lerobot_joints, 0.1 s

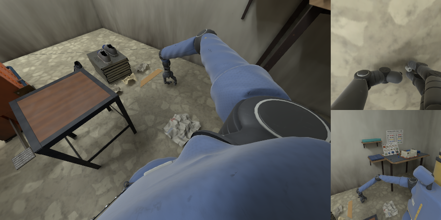R joints 84 41 -122 54 -61 11 -139, 871 -611 14, -5 -11 -99, -38 -92 12, 24, tips 0 21 139, 15 68 178, -15 67 178. Torso joints 49. Base. Head -34 54. Camera 114 -45 854, 48 -33 -82, -56 -83 0
{"j1.pos": 83.8, "j2.pos": 40.8, "j3.pos": -122.5, "j4.pos": 54.1, "j5.pos": -61.1, "j6.pos": 10.9, "j7.pos": -138.8, "grip.pos": 16, "thumb_x.pos": 0.0, "thumb_y.pos": 21.1, "thumb_z.pos": 139.3, "index_x.pos": 15.2, "index_y.pos": 67.7, "index_z.pos": 178.0, "middle_x.pos": -15.2, "middle_y.pos": 67.0, "middle_z.pos": 178.3, "t1.pos": 48.9, "forward.pos": 0.0, "left.pos": 0.0, "turn_left.pos": 0.0, "pan.pos": -34.4, "tilt.pos": 54.4}

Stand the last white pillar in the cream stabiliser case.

{"j1.pos": 83.3, "j2.pos": 40.7, "j3.pos": -122.3, "j4.pos": 53.8, "j5.pos": -60.4, "j6.pos": 11.0, "j7.pos": -138.8, "grip.pos": 14, "thumb_x.pos": 0.0, "thumb_y.pos": 21.7, "thumb_z.pos": 139.5, "index_x.pos": 15.2, "index_y.pos": 64.7, "index_z.pos": 178.0, "middle_x.pos": -15.2, "middle_y.pos": 67.5, "middle_z.pos": 177.3, "t1.pos": 48.6, "forward.pos": -0.1, "left.pos": 0.0, "turn_left.pos": 0.0, "pan.pos": -34.4, "tilt.pos": 54.4}
